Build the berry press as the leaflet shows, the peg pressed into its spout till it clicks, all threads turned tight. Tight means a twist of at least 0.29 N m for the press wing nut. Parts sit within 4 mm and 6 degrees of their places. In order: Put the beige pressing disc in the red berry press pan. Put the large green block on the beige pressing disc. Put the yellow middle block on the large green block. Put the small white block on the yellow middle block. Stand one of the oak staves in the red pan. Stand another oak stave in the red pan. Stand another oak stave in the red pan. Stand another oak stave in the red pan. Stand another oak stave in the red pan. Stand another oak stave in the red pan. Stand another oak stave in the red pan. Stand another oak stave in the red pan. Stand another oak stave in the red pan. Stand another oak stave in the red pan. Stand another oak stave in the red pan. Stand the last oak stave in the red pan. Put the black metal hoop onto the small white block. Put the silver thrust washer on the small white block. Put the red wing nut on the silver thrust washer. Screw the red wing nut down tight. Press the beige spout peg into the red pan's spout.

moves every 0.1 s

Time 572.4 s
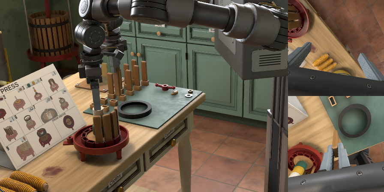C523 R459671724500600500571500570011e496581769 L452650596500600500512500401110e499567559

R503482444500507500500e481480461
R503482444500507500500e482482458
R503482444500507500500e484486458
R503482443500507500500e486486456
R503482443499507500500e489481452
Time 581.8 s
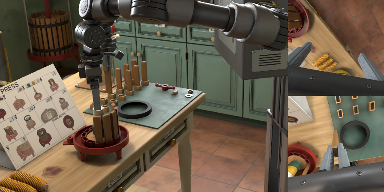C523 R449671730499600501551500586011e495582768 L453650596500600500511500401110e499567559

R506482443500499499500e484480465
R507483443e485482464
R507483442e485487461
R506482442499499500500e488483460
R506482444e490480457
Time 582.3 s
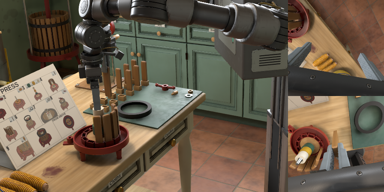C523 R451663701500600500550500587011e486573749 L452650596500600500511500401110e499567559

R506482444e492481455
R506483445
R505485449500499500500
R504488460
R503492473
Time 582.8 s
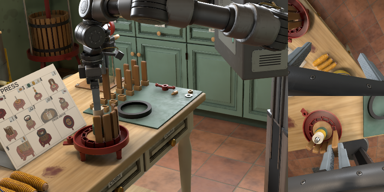C523 R452655677500600501549499587011e482567728 L453650596500600500511500401110e499567559

R502496487
R501498496
hold
hold
R500500500
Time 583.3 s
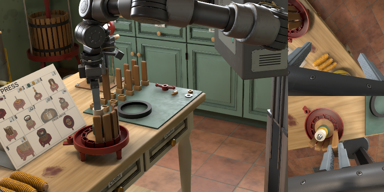C523 R452655675500600500549500587011e482566725 L453650596500600500511500401110e499567559

R500505500
R500514500
R500525501
R500537501
R500543500
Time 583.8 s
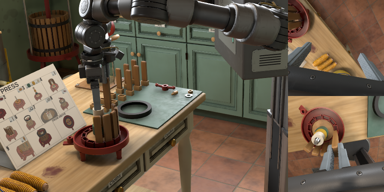C523 R452666675500600500549499587011e480573725 L453650596500600500512500401110e499567559

R500545500
R500540500e495525494
R501531500
R501521500
R501515500
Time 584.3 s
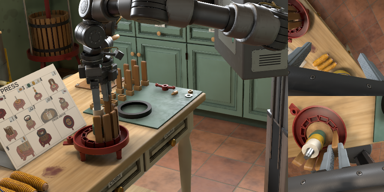C523 R452683675500600501549500587011e477585723 L453650596500600500511500401110e499567559

R500513500
R500513500
R500513500
R500514500
R500511500500500500523
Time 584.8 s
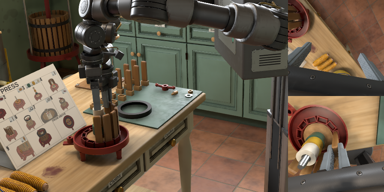C523 R452690675500600500549500587011e477590722 L452650596500600500511500401110e499567559

hold
hold
hold
hold
hold
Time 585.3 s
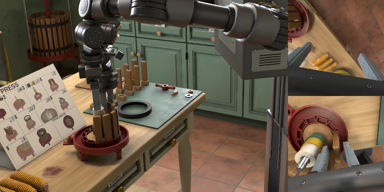C523 R452690675500600500549500587034e477591722 L452650596500600500511500401110e499567559

hold
hold
R501489500
R501477501
R500465505
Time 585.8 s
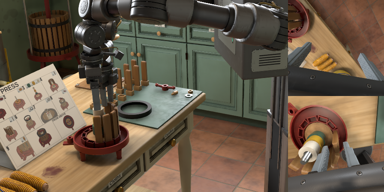C523 R452684675500600500549500587034e477588723 L452650596500600500511500401110e499567559

R501460512
R502467525e507472526
R504480538e508481535
R504495550500501500500
R504505555
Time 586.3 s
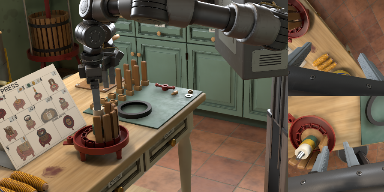C523 R455674692499600500550500587034e481578737 L453650596500600500512500401110e499566559

R505510558
R506510558
R505510557e518504545
R505510556501501500500e519504541
R505510556e521505540
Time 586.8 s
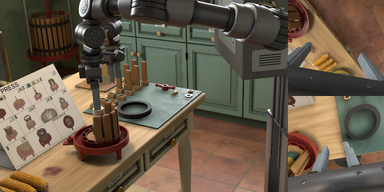C523 R459679721500600501550500586034e491580761 L453650596500600500511500401110e499567559

R505509556500501500500
R505509557e526514541
R505510557
R505510557500501500500
R505510557
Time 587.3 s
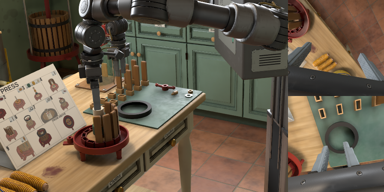C523 R462684750500600500552500586034e505586780 L453650596500600500511500401110e499567559

R505510556
R505510556e525513524
R505509557501501500500
R505509557
R505509555
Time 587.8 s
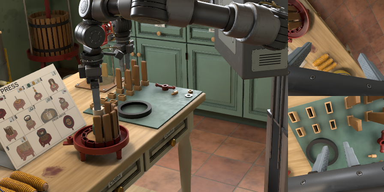C523 R466689778500600500552500585034e518591792 L453650596500600500512500401110e499566559

R505509549e516511512
R504507539500501500500
R502504527
R501501513
hold
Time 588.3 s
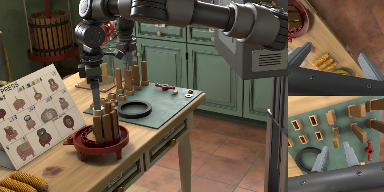C523 R469692793500600500553500585034e523595795 L453650596500600500511500401110e499567559

R500500500
hold
hold
R500510500
R500519500
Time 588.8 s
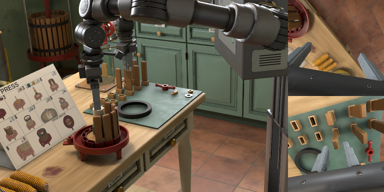C523 R469694793500600500553500585034e523595795 L453650596500600500511500401110e499567559

R500522500
R499518500500500500466
R500511500
R500505499
hold
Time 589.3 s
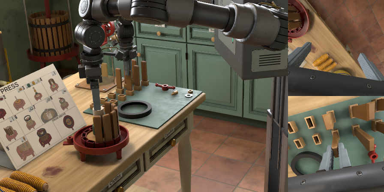C523 R468701793500600500553500585012e520599794 L452650596500600500511500401110e499567559

hold
hold
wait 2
R500489500
R500477499
R499467492500499500500
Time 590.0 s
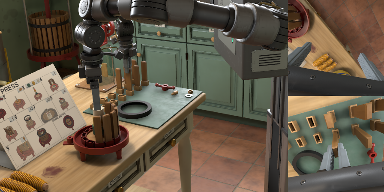C523 R468697793500600500553500585011e522597794 L452650596500600500511500401110e499567559

R498465482500497500500
R495469467500495500500
R493476453500493500500
R492481445500492499500e481487486
R491482443500492499500
